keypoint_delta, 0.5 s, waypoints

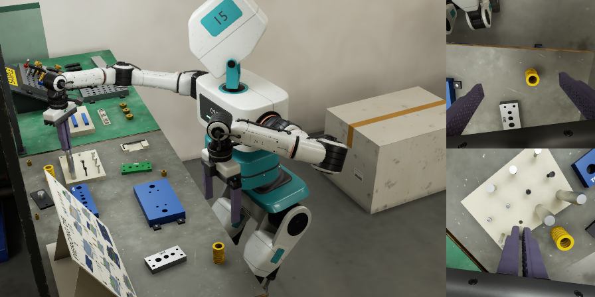R -591 1050 1819, 0 100 0, -39 0 -92, 6. L -22 976 1337, 0 100 0, 55 0 -84, 128. Base. Camera 1994, -1 51 86, 100 2 0

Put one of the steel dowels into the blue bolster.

R559440461498501495503501507 L500500500 B500500500
